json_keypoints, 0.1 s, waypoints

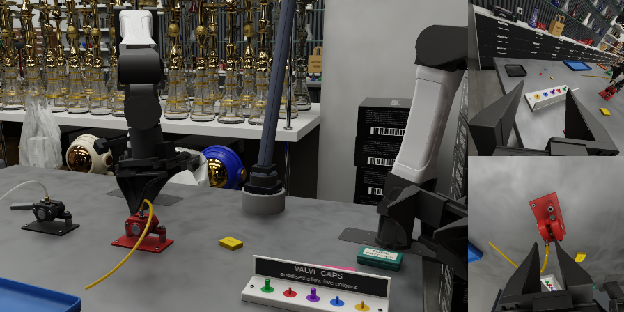R 299 -116 80, 2 17 -99, -100 1 -2, 30. L 266 352 127, 86 -49 -13, -47 -87 15, 75. Camera 918 412 363, -86 -46 -23, -47 88 0
{"right": {"points": [295.6, -135.6, 198.7, 323.4, -115.8, 81.0, 273.8, -115.2, 79.8]}, "left": {"points": [162.3, 411.3, 141.9, 243.3, 311.0, 134.1, 288.2, 393.5, 119.5]}}

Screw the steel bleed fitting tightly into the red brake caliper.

{"right": {"points": [297.8, -120.7, 200.0, 321.8, -109.3, 80.6, 276.0, -121.5, 79.7]}, "left": {"points": [162.3, 411.2, 142.0, 243.2, 310.9, 134.2, 288.2, 393.3, 119.6]}}
